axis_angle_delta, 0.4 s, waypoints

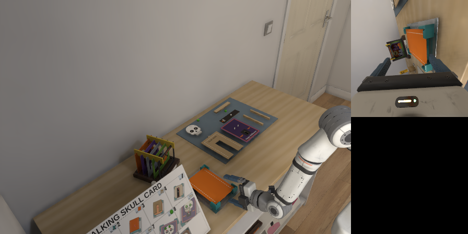R 515 375 87, 93 11 -34, -35 5 -94, 107. Base. Camera 15 999 1049, 65 -48 -59, -63 -78 -5

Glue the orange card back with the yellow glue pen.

position: 0.1 0.4 4.1; rotation: 0.56 0.81 0.18 21.5; gripper: 5.5
